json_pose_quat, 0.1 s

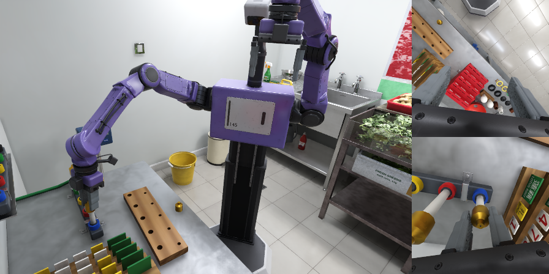R 611 -436 138, 8 -2 -100, 26 97 0, 30. L 459 74 582, 0 0 -100, 0 100 0, 94. Base. Camera 1107 77 704, -87 -23 -44, -28 96 4
{"right": {"position": [0.611, -0.436, 0.138], "rotation": [0.043, 0.130, 0.991, -0.006], "gripper": 0.030}, "left": {"position": [0.459, 0.074, 0.582], "rotation": [0.001, 0.000, 1.000, 0.000], "gripper": 0.094}, "base": [0.000, 0.000, 0.000]}

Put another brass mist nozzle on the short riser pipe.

{"right": {"position": [0.613, -0.436, 0.132], "rotation": [0.002, 0.130, 0.991, 0.001], "gripper": 0.024}, "left": {"position": [0.459, 0.073, 0.581]}}
